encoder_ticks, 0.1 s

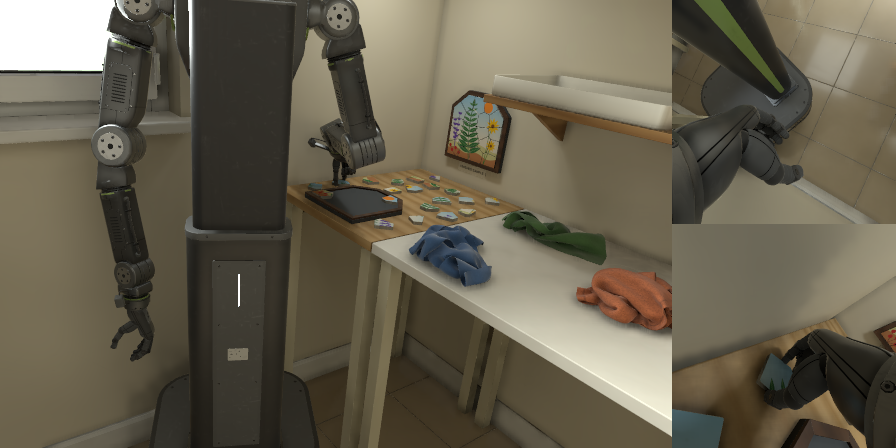R joints -7 18 -3 98 -10 -64 50, 437 -334 814, 0 0 -100, 79 -61 0, 27, tips 13 12 104, 13 65 105, 5 37 60, -9 34 54, -18 33 48. L joints -6 15 -105 27 -21 -13 35, -64 266 530, -8 60 -80, 6 80 60, 40, tips 13 -13 104, 18 -66 105, 3 -66 106, -10 -66 102, -23 -68 92. Torso joints 853. Base. Camera -1234 24 1335, 91 -19 -37, -18 -98 8
1966,2255,2010,3168,1934,1318,2616,27,13,12,104,13,65,105,5,37,60,-9,34,54,-18,33,48,1975,2223,853,2354,1813,1902,2443,40,13,-13,104,18,-66,105,3,-66,106,-10,-66,102,-23,-68,92,853,0,0,2048

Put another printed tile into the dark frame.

1962,2261,2014,3191,1944,1301,2608,12,13,22,103,14,55,104,5,37,58,-9,34,52,-17,33,47,1975,2223,853,2354,1813,1902,2443,40,13,-13,104,18,-66,105,3,-66,106,-10,-66,102,-23,-67,92,853,0,0,2048
